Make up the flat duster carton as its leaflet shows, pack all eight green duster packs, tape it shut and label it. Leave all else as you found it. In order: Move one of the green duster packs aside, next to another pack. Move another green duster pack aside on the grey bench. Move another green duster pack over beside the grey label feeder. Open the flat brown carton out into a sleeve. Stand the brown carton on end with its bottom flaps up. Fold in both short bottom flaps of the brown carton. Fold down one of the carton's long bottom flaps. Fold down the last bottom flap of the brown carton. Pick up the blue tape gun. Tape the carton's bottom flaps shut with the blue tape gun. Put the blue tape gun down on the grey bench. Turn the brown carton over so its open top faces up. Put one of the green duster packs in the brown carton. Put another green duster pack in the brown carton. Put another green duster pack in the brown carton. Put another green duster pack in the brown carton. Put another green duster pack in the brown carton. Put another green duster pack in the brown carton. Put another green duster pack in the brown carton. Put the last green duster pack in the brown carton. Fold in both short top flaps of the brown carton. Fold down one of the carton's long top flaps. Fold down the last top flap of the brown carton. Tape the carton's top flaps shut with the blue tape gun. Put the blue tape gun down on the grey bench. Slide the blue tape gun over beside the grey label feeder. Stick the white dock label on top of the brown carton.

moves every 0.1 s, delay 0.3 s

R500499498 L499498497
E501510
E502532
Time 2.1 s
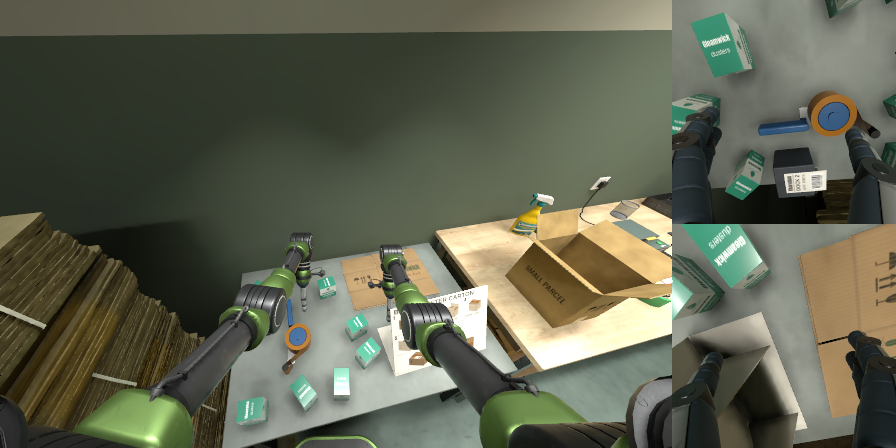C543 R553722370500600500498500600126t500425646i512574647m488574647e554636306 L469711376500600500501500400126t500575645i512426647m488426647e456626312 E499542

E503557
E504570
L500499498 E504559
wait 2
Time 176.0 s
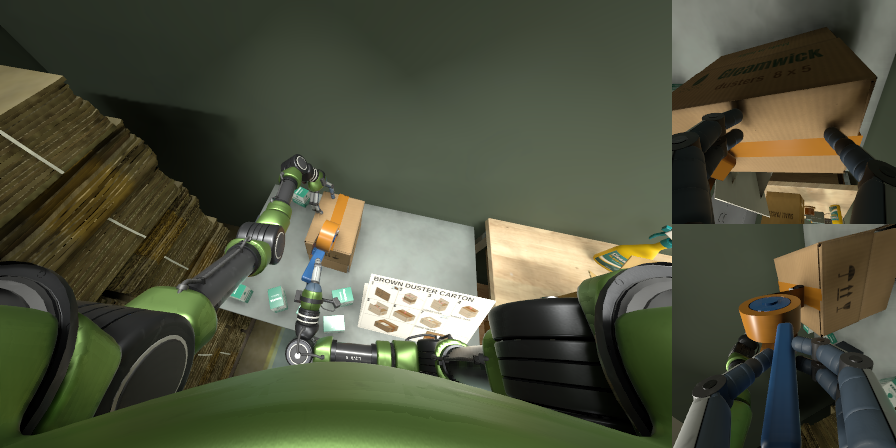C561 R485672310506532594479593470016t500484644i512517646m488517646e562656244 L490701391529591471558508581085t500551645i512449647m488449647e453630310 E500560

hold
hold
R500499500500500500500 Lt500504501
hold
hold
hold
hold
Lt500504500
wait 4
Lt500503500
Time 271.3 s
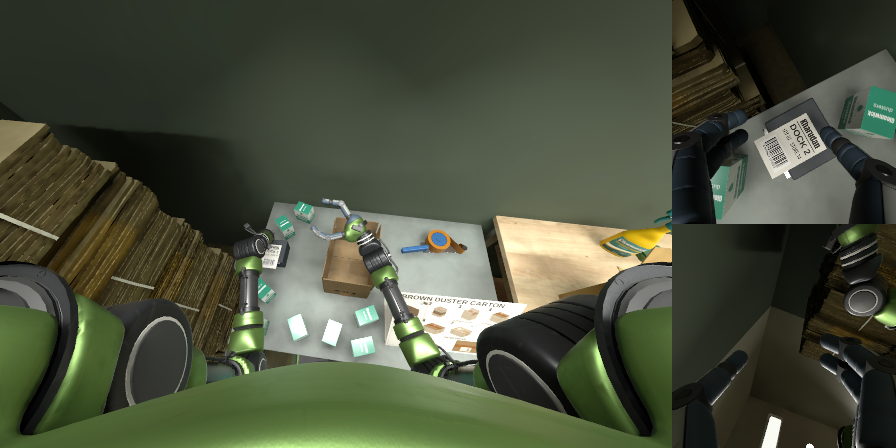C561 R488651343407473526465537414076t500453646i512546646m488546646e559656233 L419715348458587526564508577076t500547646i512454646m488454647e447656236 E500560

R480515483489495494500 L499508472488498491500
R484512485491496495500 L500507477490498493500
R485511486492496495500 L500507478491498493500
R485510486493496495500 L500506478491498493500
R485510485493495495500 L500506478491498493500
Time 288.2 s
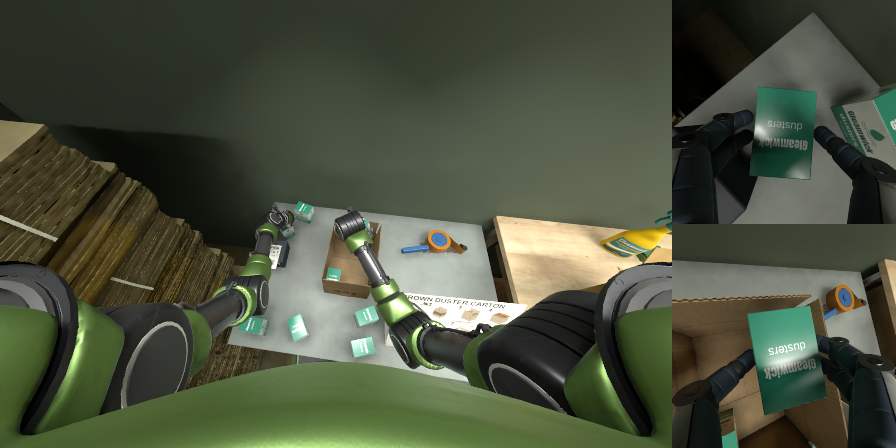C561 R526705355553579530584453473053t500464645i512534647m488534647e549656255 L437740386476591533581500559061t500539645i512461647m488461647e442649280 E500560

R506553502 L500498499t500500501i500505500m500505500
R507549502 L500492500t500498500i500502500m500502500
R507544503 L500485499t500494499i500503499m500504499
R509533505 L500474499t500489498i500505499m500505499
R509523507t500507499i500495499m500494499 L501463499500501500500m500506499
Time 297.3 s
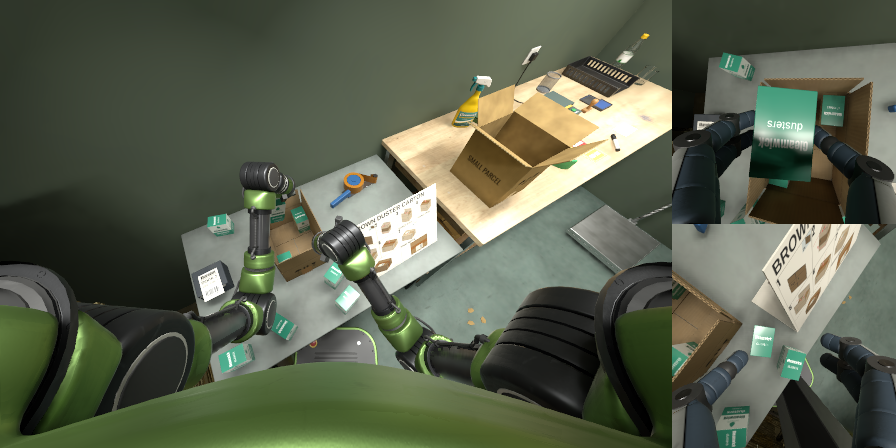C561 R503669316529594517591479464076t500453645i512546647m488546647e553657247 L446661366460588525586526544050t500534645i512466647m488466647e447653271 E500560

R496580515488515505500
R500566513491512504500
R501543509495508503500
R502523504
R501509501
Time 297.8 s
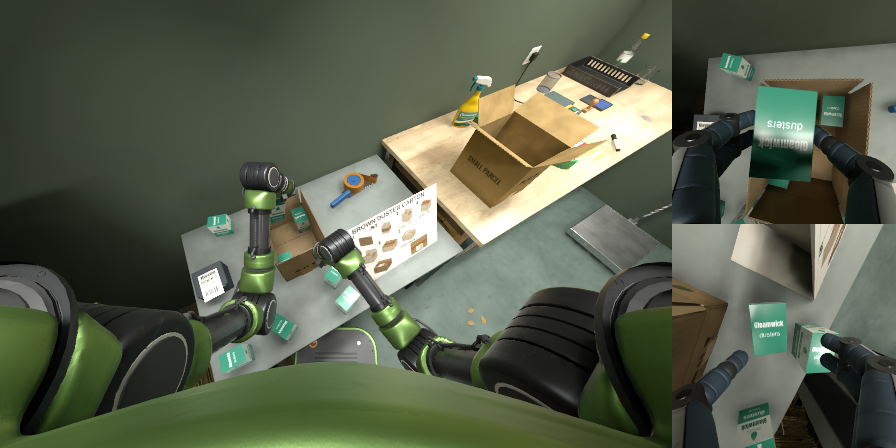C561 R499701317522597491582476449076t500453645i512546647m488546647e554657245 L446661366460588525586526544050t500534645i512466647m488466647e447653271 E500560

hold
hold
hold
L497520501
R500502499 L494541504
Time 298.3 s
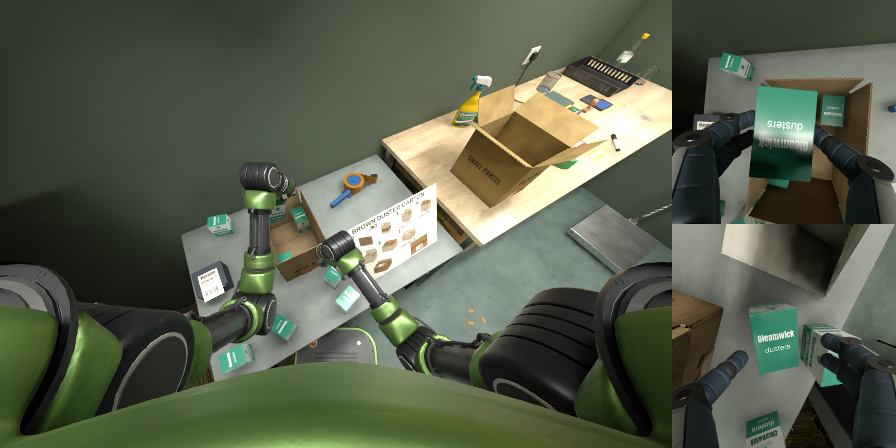C561 R499709319520597486580476445076t500453645i512546647m488546647e553656247 L446661366460588525586526544050t500534645i512466647m488466647e447653271 E500560

R501517500 L491559505
R501532500t500504500i500496500m500496500 L490565506501501500500
R501537500t500505500i500495500m500495500 L490566505
R501531500t500505500i500495500m500495500 L491565505
R500520499t500505500i500495500m500495500 L492561503
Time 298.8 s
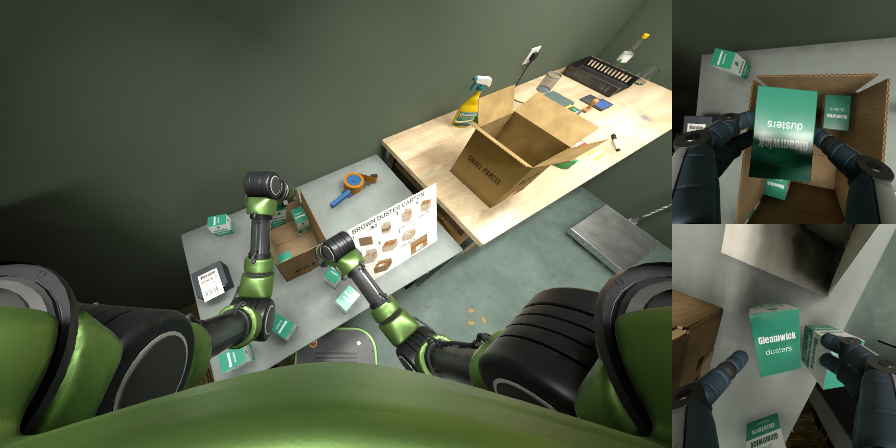C561 R499712319520597486580476445076t500453645i512546647m488546647e553657247 L444673367460588525586527544050t500534645i512466647m488466647e447654268 E500560

Rt500505500i500495500m500495500 L493557501
Rt500505500i500495500m500495500 L494555499
Rt500505500i500495500m500495500 L494553499
R501500499t500505500i500495500m500495500 L493549500
Rt500505500i500495500m500495500 L493542501
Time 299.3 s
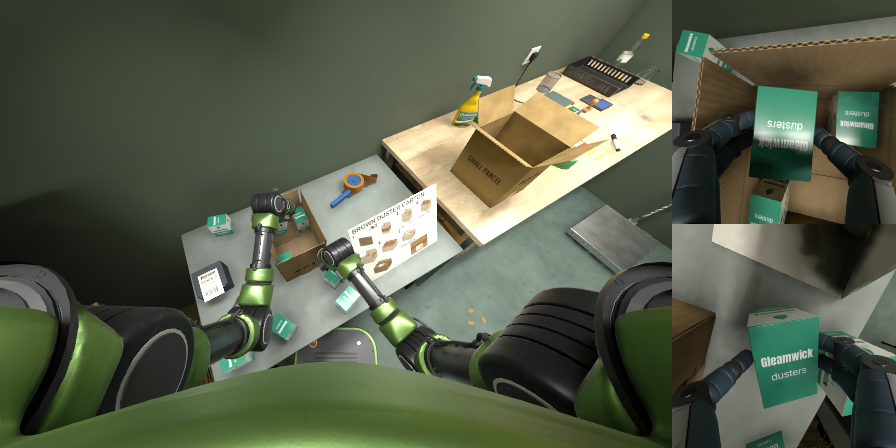C561 R499722319520597486580476445061t500461645i512539647m488539647e553656247 L441698369460588526586526543050t500534645i512466647m488466647e446655262 E500560

Rt500502500i500499500m500499500 L495529501
Rt500505499i500497499m500497499
Rt500508498i500494499m500494499
Rt500509498i500493499m500493499
R500499499t500509499i500492499m500492499 L500499499
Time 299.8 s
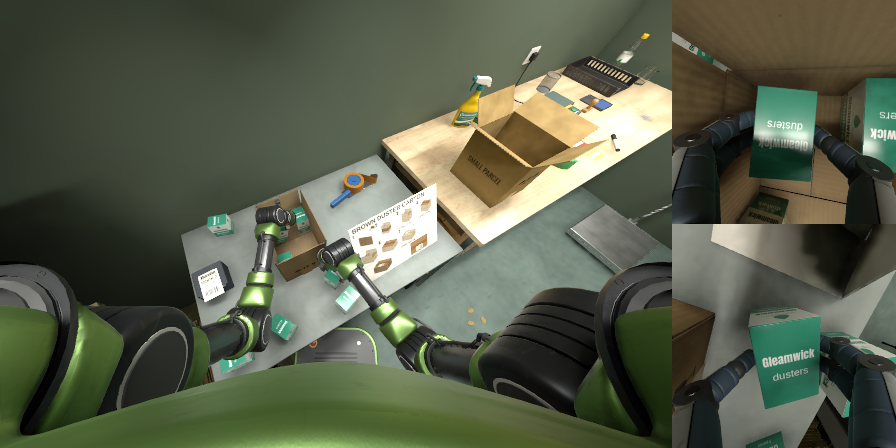C561 R499722319520597486580476445055t500464646i512536647m488536647e553656247 L438715370460588526586526543050t500534645i512466647m488466647e445655261 E500560

hold
hold
hold
hold
R500499500
hold
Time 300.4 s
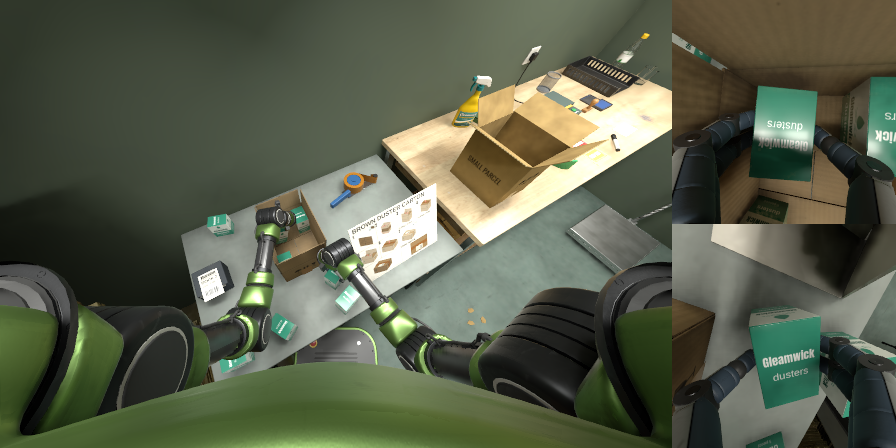C561 R499722319520597486580476445053t500465645i512535647m488535647e553656247 L438716370460588526586526543050t500534645i512466647m488466647e445655262 E500560

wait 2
R500492499 L497503502
R500484499 L493507504t500494499i500506499m500506499
R500473499 L493507504t500498500i500502500m500502500
R501463498500499500500 Lt500501500i500499500m500499500
R504447496499494498500 L498501500t500502500i500498500m500498500
R507432493499487497500 L500499499t500503500i500497500m500497500
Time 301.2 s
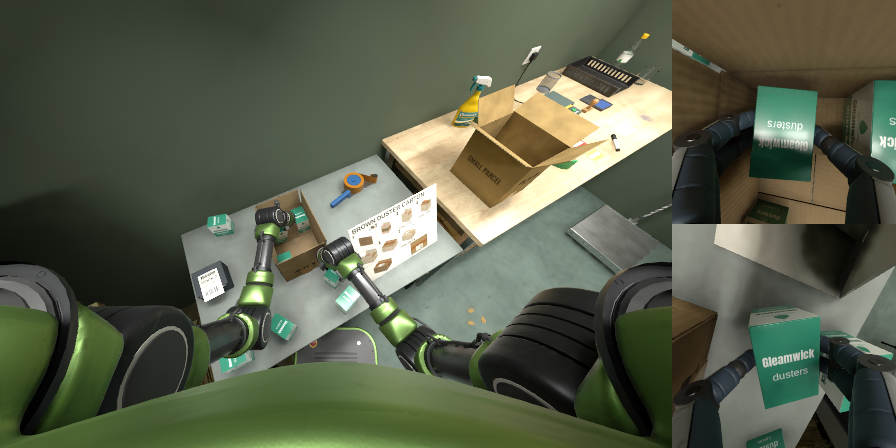C561 R499719319520597486580476445053t500465645i512535647m488535647e553656247 L437717371460588526586526543051t500534645i512466647m488466647e445655262 E500560

R508419492500481497500 L502488500t500504500i500496500m500496500
R508411491502477497500 L505476501m500496500
R505407493506475498500 L509461500i500498500m500496500
R501405496510475499500 L511450498
R494406500515475501500 L513440494m500499500
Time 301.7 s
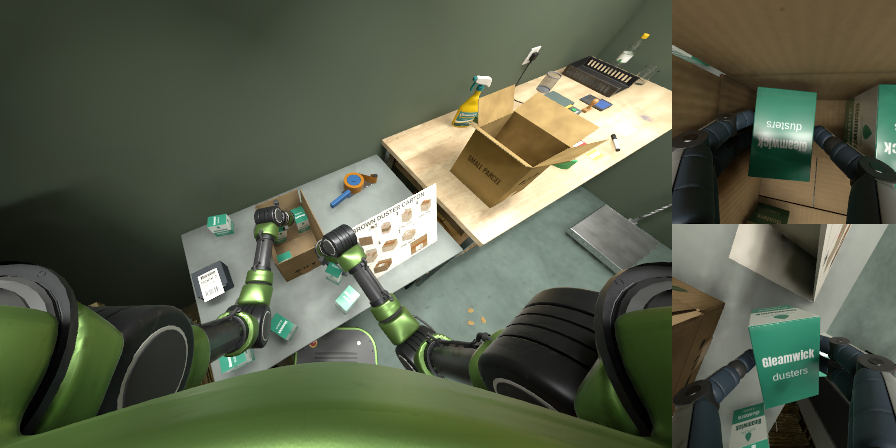C561 R501696318523597489586474456053t500465645i512535647m488535647e553656247 L437717372460588526586526543058t500538645i512462647m488463647e445655263 E500560

R486408505518476503500 L513433491t500501500m500501500
R475411509522479505500 L513428489
R467415513524482508500 L510427492499499500500t500505500i500496500m500497500
R458420516525485510500 L498435508495497500500t500507500i500494500m500495500
R453424517525487512500 L482446527490494500500
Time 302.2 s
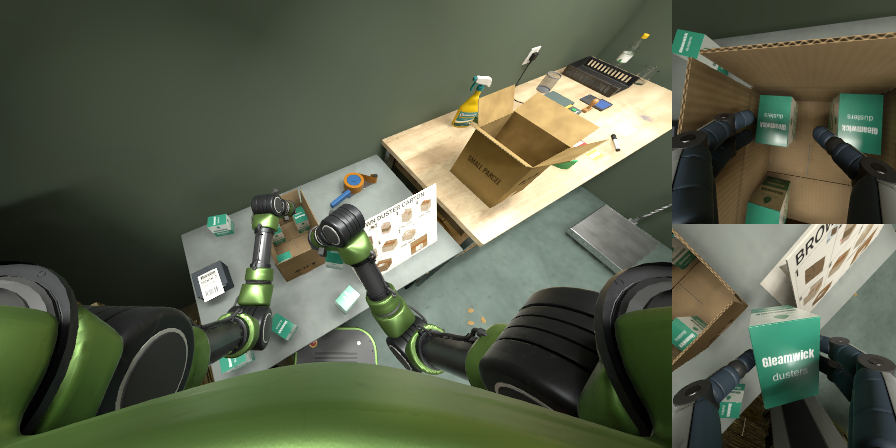C561 R500664318523597511596479481053t500465645i512535647m488535647e548656253 L440698371460588527586526543061t500539645i512461647m488460647e445655263 E500560

R448427518524489514500 L465455540484490500500t500503500
R445429518523491515500 L453462542479485499500
R442430517522493516500 L441475534476477497500
R441431515521494517500 L432491523476468495500
R439432513520495517500 L428513510482461493500
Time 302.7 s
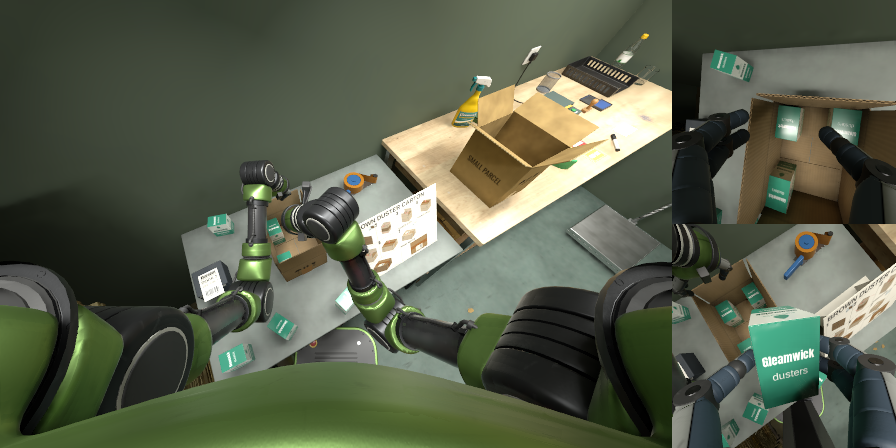C561 R481629326503588548600497498053t500465645i512535647m488534647e534652265 L436673377459590514583531546073t500546645i512456647m488456647e445651278 E500560

R437433512520495517500 L427532501490457493500
R435436512519496516500 L430547495499456493500
R433443514517496514500 L432554493506456493500
R430461519514496508500 L433557492512457494500
R431484525510497501500 L432557491517457495500
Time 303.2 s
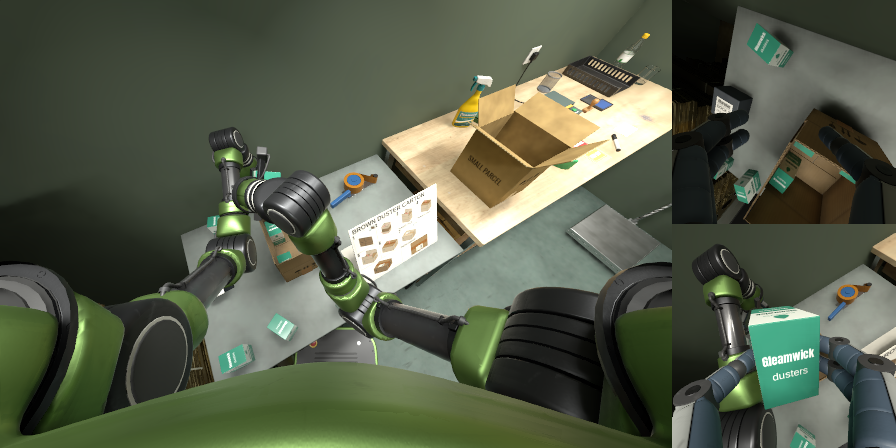C561 R457603333481570569598518508053t500465645i512535647m488534647e518644271 L410675383471592473560539570073t500546645i512455647m488456647e435635302 E500560

R447519529504497491500 L430554489521458496500
R468550530497498483500 L429550488523458496500
R493572527491498477500 L434540488523463498500
R513583522488498475500 L444530488520469499500
R528585515485498474500 L463518491514479500500
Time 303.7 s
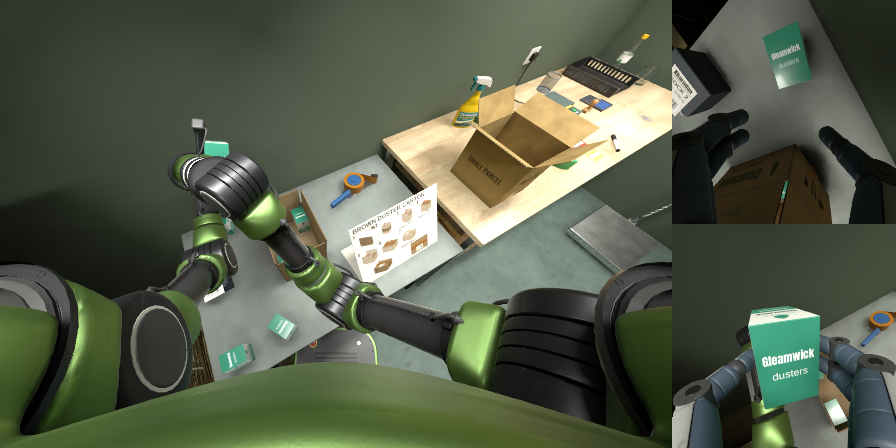C561 R432594342476559577597520515053t500465645i512535647m488534647e505635275 L384697381495598479512521597073t500546645i512455647m488456647e422636298 E500560

R537584510484498474500
R544580504482498475500
R550578499481498475500 L499500498502499501500
R554574494480498476500
R557570490480498476500
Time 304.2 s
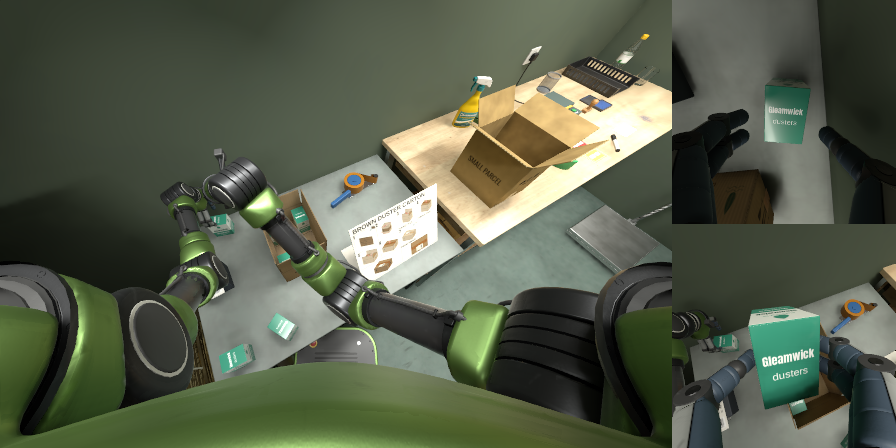C561 R438626350497576565598489517053t500465645i512535647m488534647e509637277 L366707378501600499478501598073t500546645i512455647m488456647e416639290 E500560

R554559488481498479500
R547547487484498483500
R532529491489499489500
R517515494
R507505497
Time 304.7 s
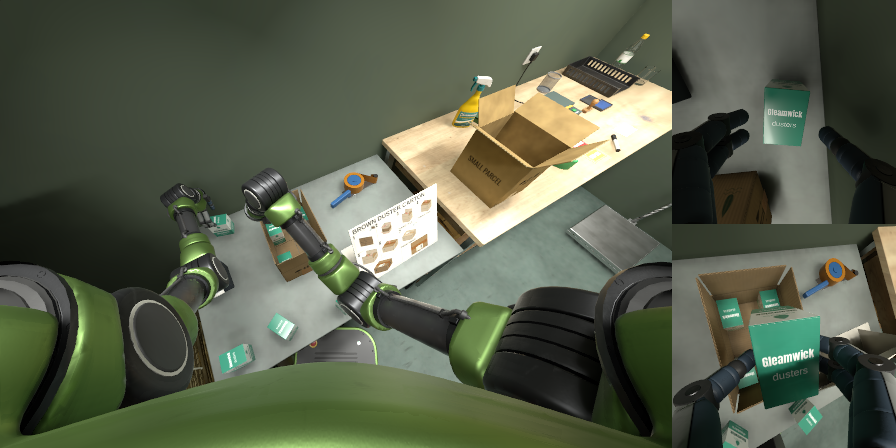C561 R459654347522587544590465526053t500465645i512535647m488534647e518642277 L366707378500600500478500598073t500546645i512455647m488456647e416640289 E500560

hold
hold
hold
hold
hold
R502499499
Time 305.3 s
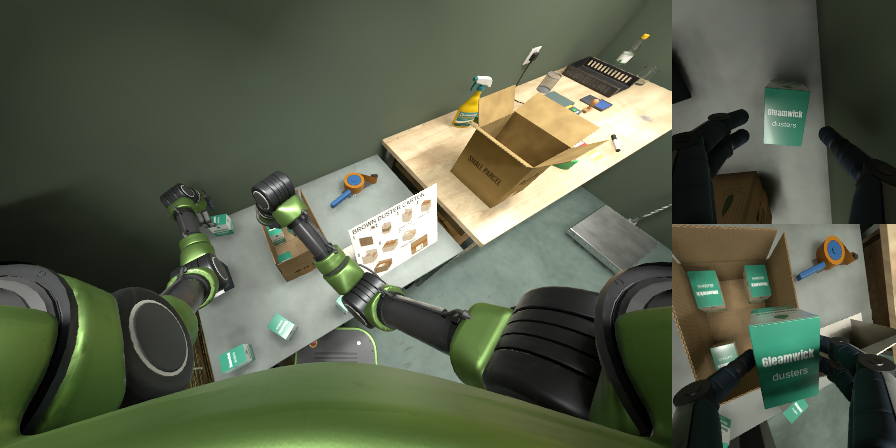C561 R465660345528588538587460529053t500465645i512535647m488534647e521643277 L366707378500600500478500598073t500546645i512455647m488456647e416640289 E500560

hold
R502499498
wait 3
R503520498496499497500
R506542497492499493500
R508560496489499491500
R508567495488499490500
R508568495489499491500
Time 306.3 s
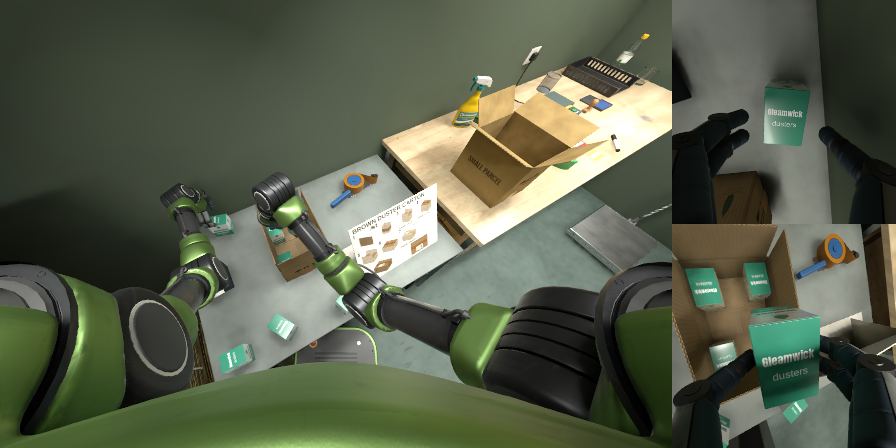C561 R465663345529589536586460530053t500465645i512535647m488534647e521643276 L366707378500600500478500598073t500546645i512455647m488456647e416640289 E500560

R508567495491499492500
R508563496493499494500
R508560497
R508557497
R508555498
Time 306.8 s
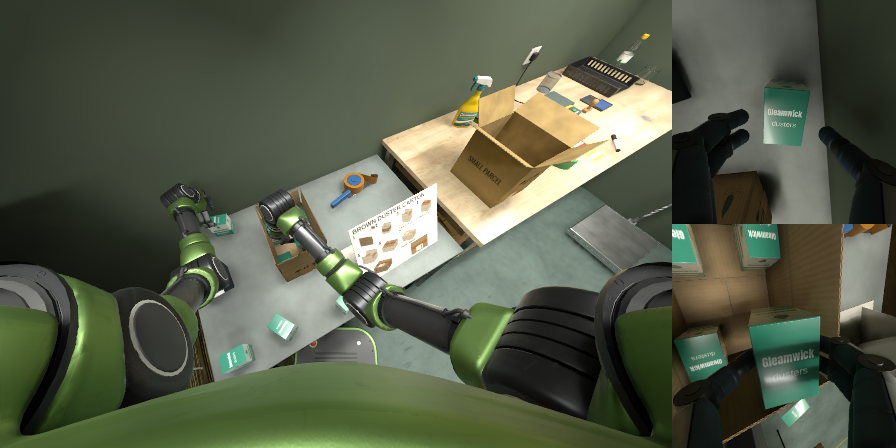C561 R468689344540589523580454538053t500465645i512535647m488534647e521643277 L366707378500600500478500598073t500546645i512455647m488456647e417640289 E500560

R509550497
R510544496 L501502499
R511534494 L502516499500499500500
R512524492t500507498i500495499m500495499 L502531499t500495500i500504500m500504500
R509513494t500502500i500498500m500498500 L503536498i500505500
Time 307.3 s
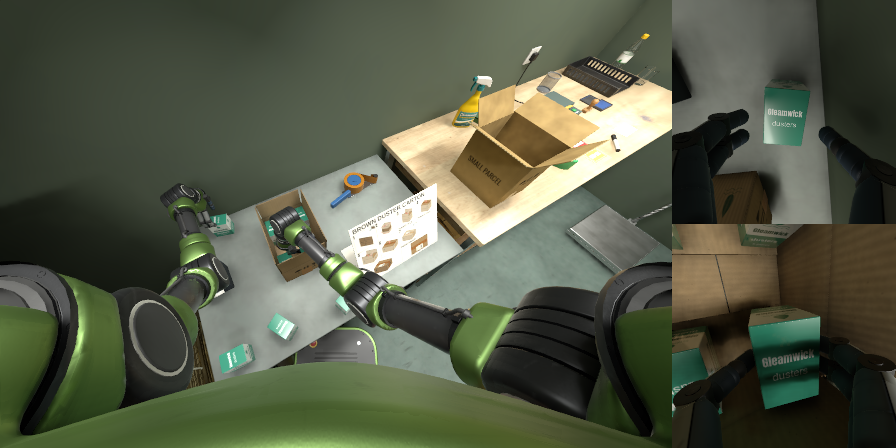C561 R471711343542588521579453539053t500465645i512535647m488534647e522643277 L366707378500600500478500598073t500546645i512455647m488456647e416640289 E500560

R507508495t500499500i500501500m500501500 L502531499t500495500m500504500
Rt500498500i500502500m500502500 L501519499t500495500i500505500m500505500
Rt500497500i500504500m500504500 Lt500495500i500505500m500505500
Rt500496500i500504500m500504500 Lt500495500i500505500m500505500
Lt500495500i500505500m500505500
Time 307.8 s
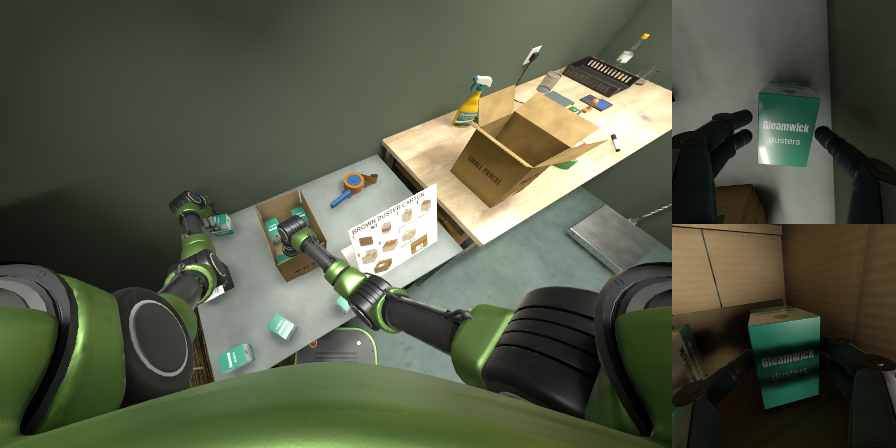C561 R474719341541589521579454539055t500463646i512536647m488536647e524645276 L366718378500600500477500597064t500541645i512460647m488459647e415638291 E500560

Rt500497500 Lt500501500i500505500m500505500
Rt500497500 Lt500501500i500505500m500506500
Lt500497500i500501500m500501500
Lt500492499i500502499m500502499
Lt500488498i500504499m500504499
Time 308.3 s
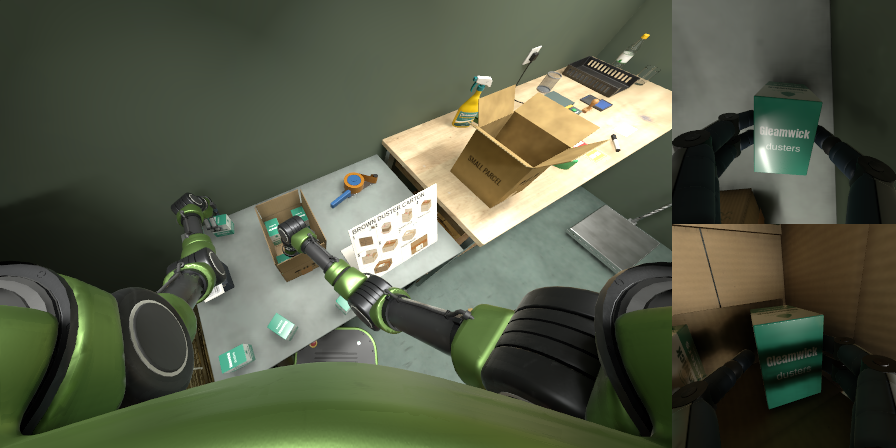C561 R474719341542588521579453539063t500460646i512540647m488540647e524645275 L366720378500600500477500597054t500537645i512466647m488466647e415637291 E500560

R500498498 Li500506499m500506498
Li500508499m500508499
hold
R500499499 Lm500508499
Rt500500499
hold
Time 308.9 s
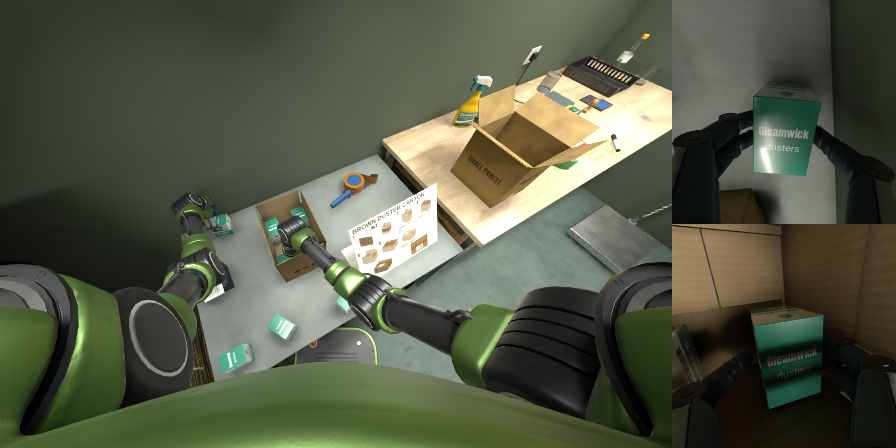C561 R474719341542588521579453539064t500458646i512540647m488540647e525645275 L366720378500600500477500597051t500534645i512466647m488466647e415637291 E500560

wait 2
Rt500500501
R500497499
R498487498
R495475497
R492460498
R491449500 L501497499
R489439504 L501491499
R489433507501500501500 L501484499
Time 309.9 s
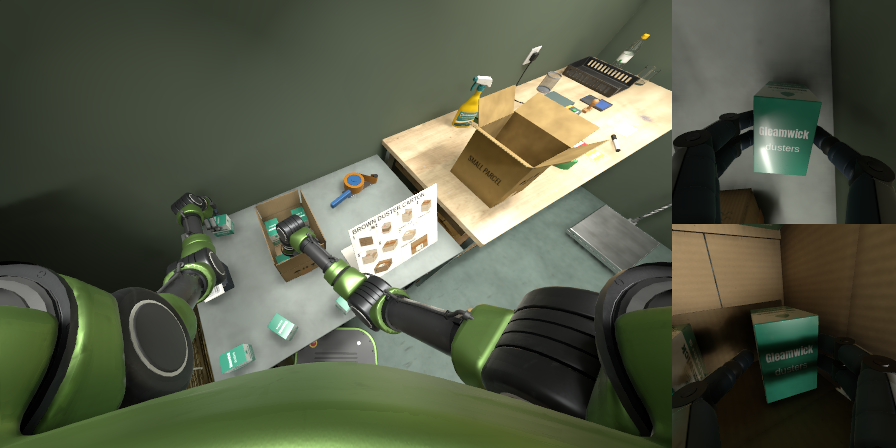C561 R473716341542588521579453539063t500459646i512540647m488540647e524645275 L366720378500600500477500597051t500534645i512466647m488466647e415637291 E500560

R490428508504500504500 L501473499
R492427506508498506500t500496500i500504500m500504500 L504463499499502501500
R494440501514487504500t500487500i500512500m500513500 L515453499494512506500
R497456496521474500500t500481500i500519500m500519500 L529446499489525511500
R500468491526463494500 L542439497485535516500
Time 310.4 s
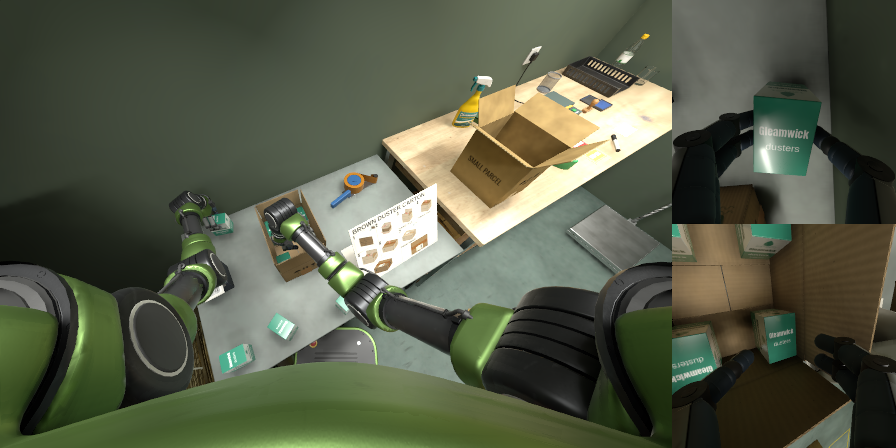C561 R469694343540589523580454539063t500459646i512540647m488540647e522644276 L366716378500600500477500597051t500534645i512466647m488466647e416638290 E500560

R504472489529457491500 L550435495483540519500
R507470486529454487500 L555432491482541520500
R509469484528453484500 L558433487483539519500
R512470482526453481500 L560435483485537518500
R515473480525454477500 L563439479486535517500
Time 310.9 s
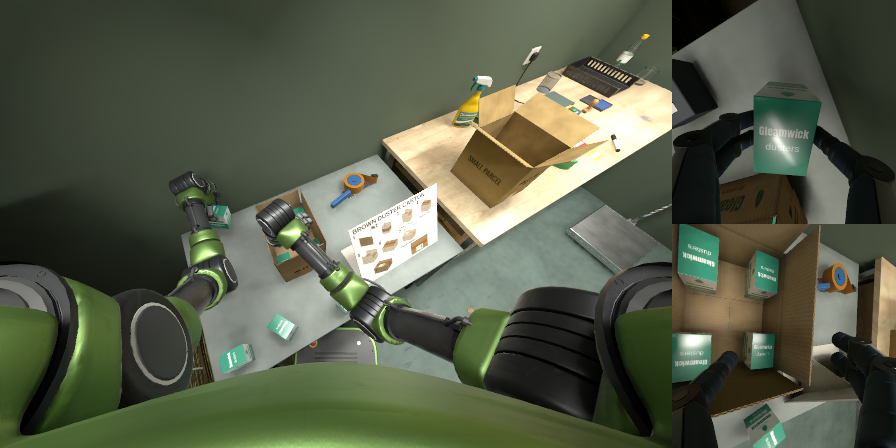C561 R467676343529581551568445548099t500441646i512557647m488557647e527648268 L374699378487599491502510600051t500534645i512466647m488466647e423642289 E500560

R517478478522454474500 L565443476488532516500
R519484476520455471500 L568448473490530515500
R520492475516455468500 L571454470493527513500
R520501473513456465500 L574460467496525511500
R520511471510458462500 L577469466499523509500
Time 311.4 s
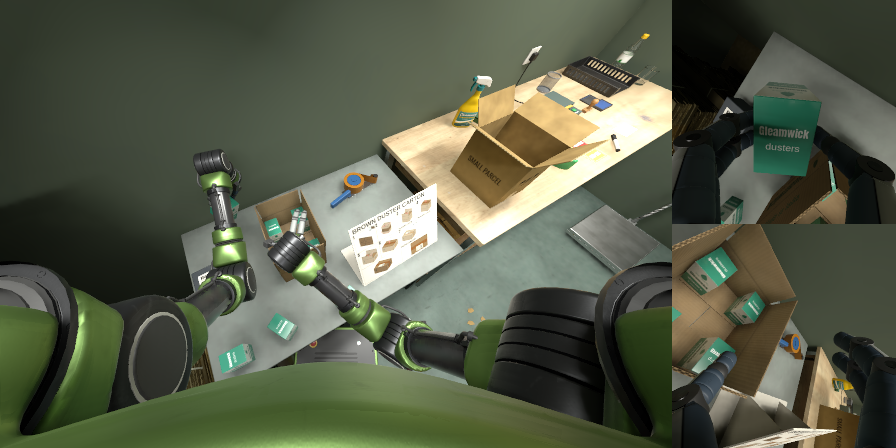C561 R470663337495549587512414549102t500440646i512559647m488559647e541655253 L398671372453587487547537580051t500534645i512466647m488466647e435646286 E500560

R520521470506459460500 L579477466502521506500
R521530469503460459500 L581488468506518503500
R522537468499461458500 L580496471509515499500
R524544467496462457500 L573504476511511496500
R527548466493463456500 L561508482510507494500
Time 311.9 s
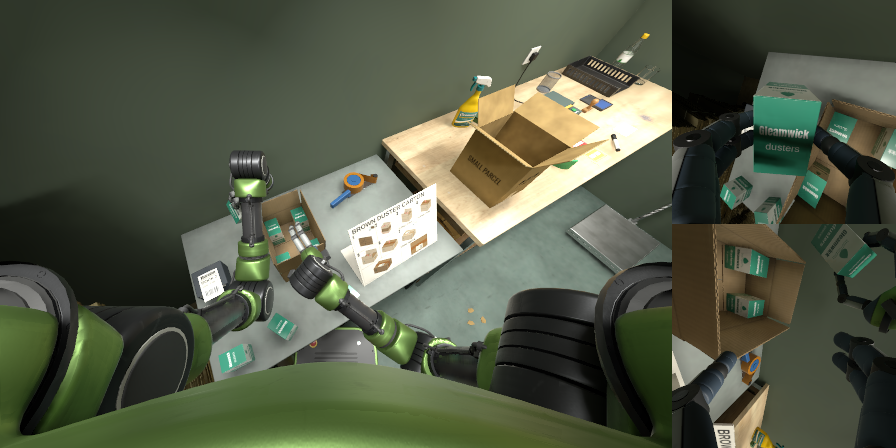C561 R476664328464544583448417522102t500440646i512559647m488559647e556657243 L426656361438579502564549559051t500534645i512466647m488466647e446651277 E500560

R529552465491464456500 L540507489507504495500
R532553464489464456500 L522505494
R535553464487465455500
R539552464485466455500
R542549464484468455500
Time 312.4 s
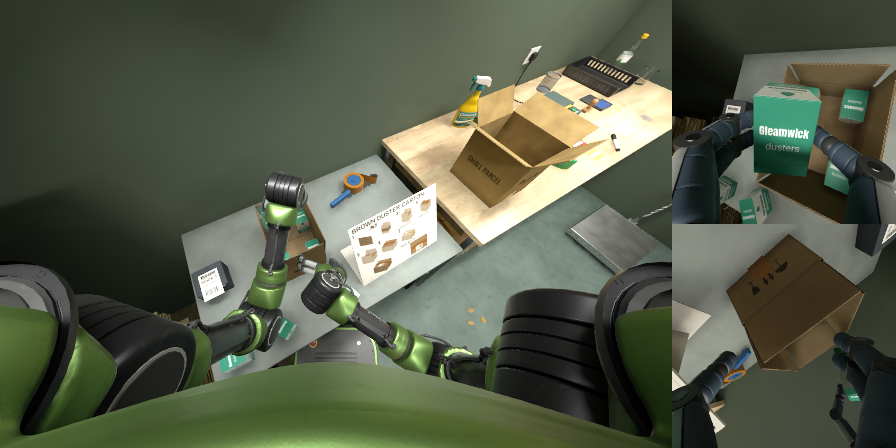C561 R486682315460571559409461485102t500440646i512559647m488559647e565656239 L452657353442579521574540554051t500534645i512466647m488466647e451654264 E500560

R544546464483469456500 L500499499
R541537469484473460500
R535528475486478466500
R523517484491486477500
R512509491495492488500
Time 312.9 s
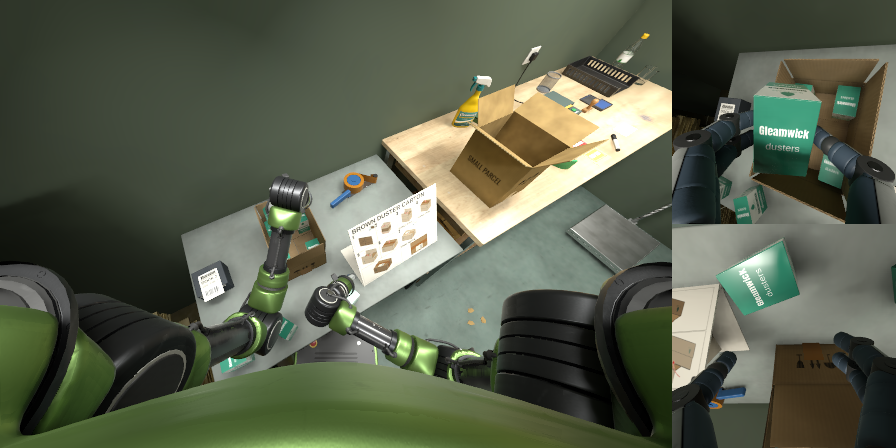C561 R501703300491595530416509446102t500440646i512559647m488559647e569655237 L455658352444580522575538554051t500534645i512466647m488466647e451655262 E500560

hold
hold
hold
hold
hold
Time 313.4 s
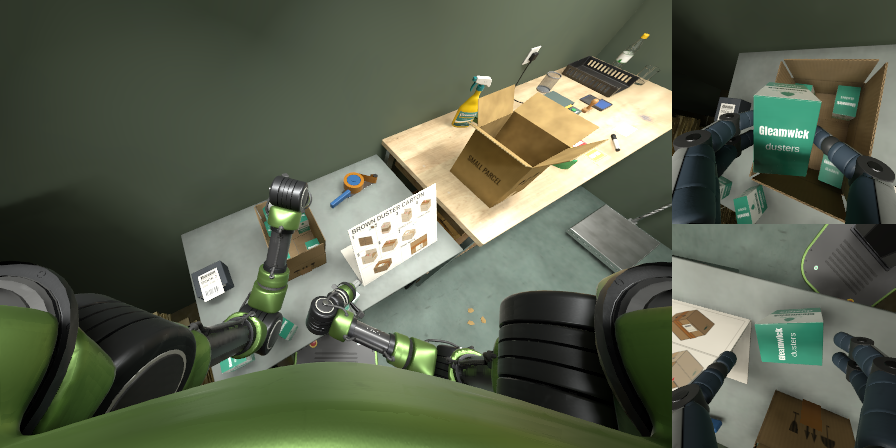C561 R511710294516597518434524429102t500440646i512559647m488559647e570655238 L455658352444580522575538554051t500534645i512466647m488466647e451655262 E500560

hold
R500500499
L499499499
hold
R500500499
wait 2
R499517499 L496520500494500494500t500490498i500509498m500509498
R498533500500501500500t500503500i500496500m500496500 L491540502487501487500
R499539500t500504500i500495500m500495500 L487557503481501482500
R499532500i500495500m500495500 L485563504479501480500
R500520499t500504500i500495500m500495500 L485566503479501480500
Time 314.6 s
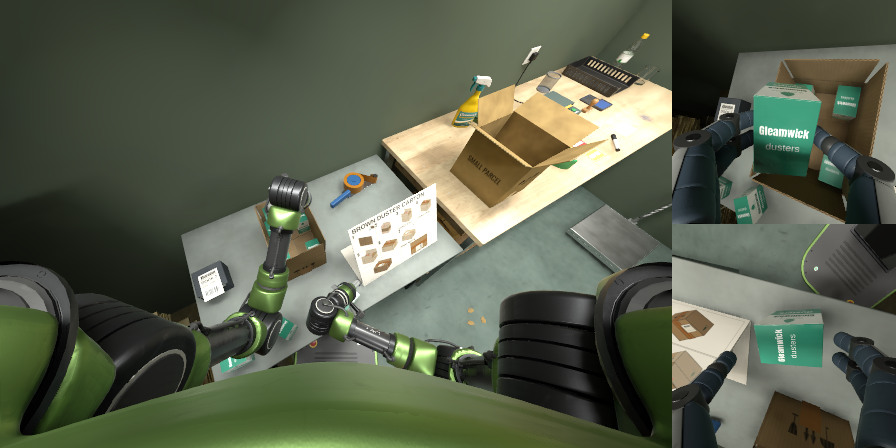C561 R511711293516597518435524428102t500440646i512559647m488559647e570655238 L454658352444580522575538554051t500534645i512466647m488466647e451655262 E500560

Rt500504500i500495500m500495500 L486565502481500481500
Rt500504500i500495500m500495500 L489562500486500485500
Rt500504500i500495500m500495500 L491558499491500490500
Rt500499500i500495500m500495500 L494555497
R500499499i500495500m500495500 L495554497
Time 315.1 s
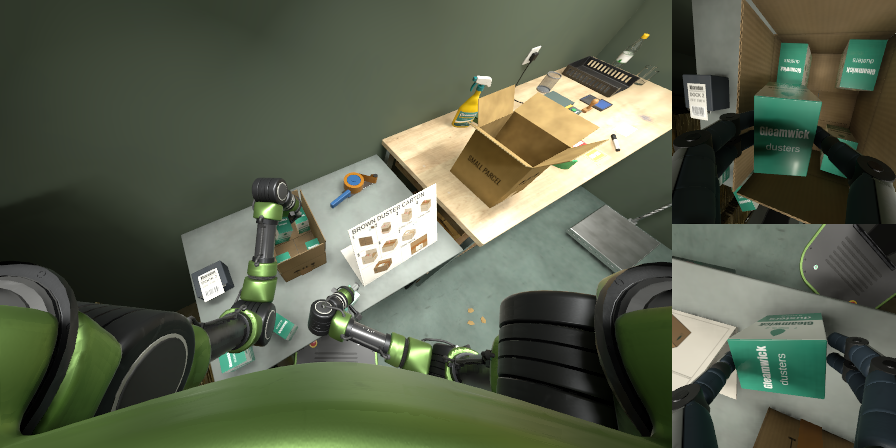C561 R511723294516597518434524429090t500445646i512552647m488552647e568656238 L450683353466594498585531543050t500534645i512467646m488467646e447654266 E500560

R500493499t500502500i500499500m500499500 L495553496499500499500
R500485499t500509500i500498500m500498500 L494551496
R500474499t500513500i500495500m500495500 L493542495
R501463501501500500500t500511500i500493500m500493500 L493530495t500492499i500506499m500506499
R505449507507501500500t500510500i500489500m500489500 L495517496t500497500i500502500m500502500
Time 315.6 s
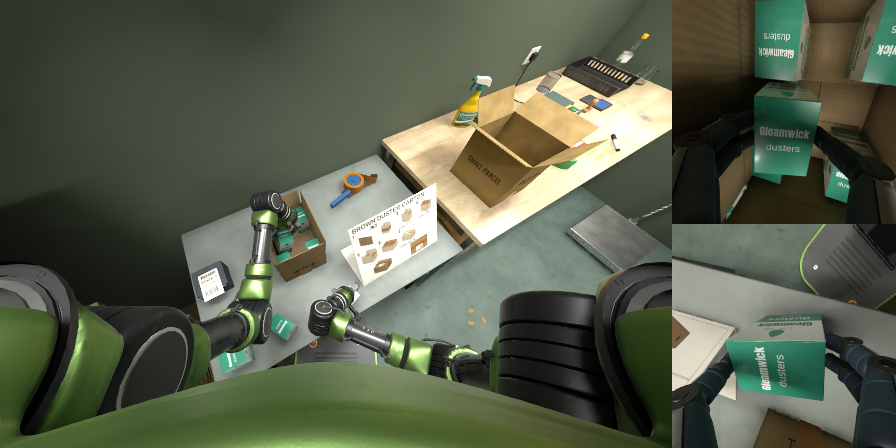C561 R511723293516597518434524429085t500445646i512547647m488547647e568656239 L447704353475596490587527541050t500534645i512467646m488467646e445654265 E500560

R510436514514502500500i500488500m500488500 Lt500501500i500499500m500499500
R510425521518501500500t500510500 Lt500502500i500498500m500498500
R507418526518498500500 L500499499t500503500i500497500m500497500
R503415530515494498500i500490499m500490499 L503489500t500504500i500497500m500496500
R501414534513490497500 L505475501i500496500
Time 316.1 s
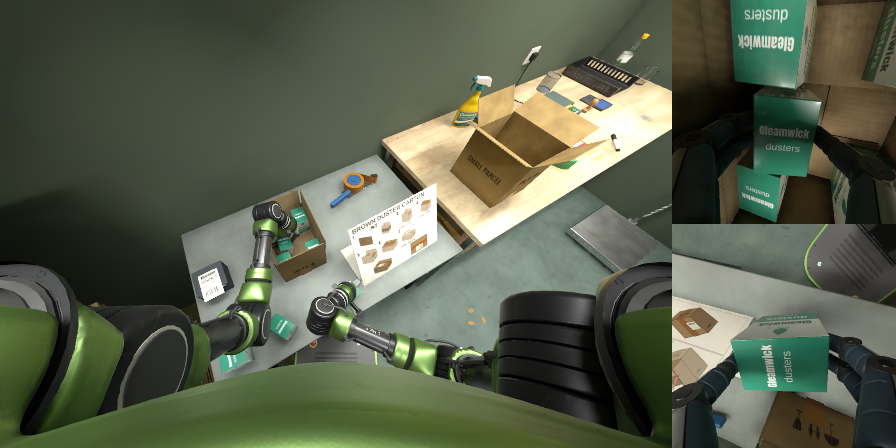C561 R512707296516596523433528431077t500452646i512546647m488546647e571655237 L445718352475596489587527541052t500535645i512465647m488465647e445654264 E500560

R501415537512487494500 L507459503t500502500m500497500
R503417541511485492500 L508448503i500499500m500499500
R506420545511485489500 L509438503501500501500
R510424550511485486500 L509431501503500503500
R514429556512485484500 L510427499508500508500
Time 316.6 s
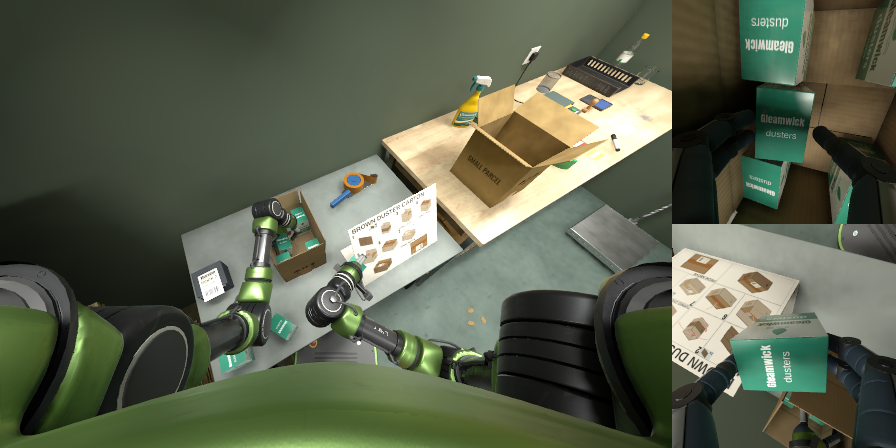C561 R513675308515589543440542432077t500452646i512545647m488546647e570655237 L446712352475596489587527541060t500539645i512462647m488462647e445654265 E500560

R517436562513486484500 L512428493513500511500t500504500i500496500m500496500
R520449569514487485500 L518443476513498498500t500507500i500494500m500494500
R522465575513489489500 L525461457511497480500i500494500m500494500
R522491578510491496500 L532471442507497465500
R521516575507493504500 L537474435505498457500
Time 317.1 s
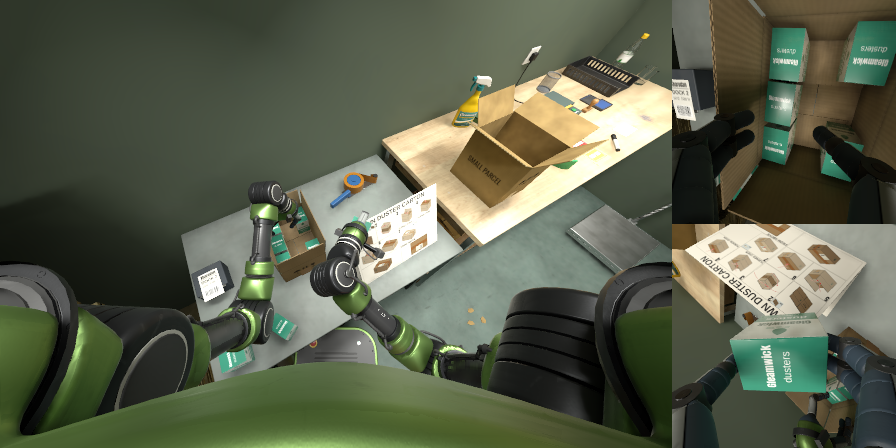C561 R517646329519579558463560429077t500452646i512545647m488546647e560656241 L449686353469595497586529542062t500540645i512461647m488461647e446654265 E500560

R519534562503495510500 L542474434502499454500
R517541546500497514500 L545479435498500455500
R512533527 L544499439493506466500
R507521513499499508500 L540523444489514481500
R502510504 L529546450487523499500
